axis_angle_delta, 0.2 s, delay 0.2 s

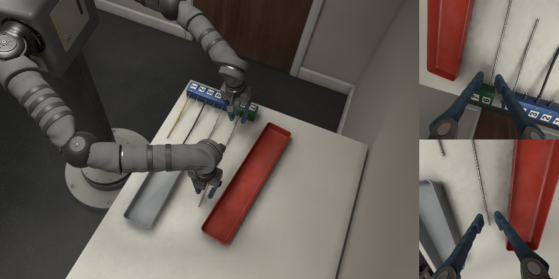R 670 -340 871, 2 2 -100, 99 -11 1, 27. L 705 -27 890, 16 -1 -99, -98 10 -16, 28. Camera 782 -810 1998, -12 51 -85, 96 27 3

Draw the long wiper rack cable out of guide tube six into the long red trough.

right position: -0.5 -0.6 -1.0; rotation: -0.68 0.54 0.50 1.8
left position: 0.0 0.0 0.0
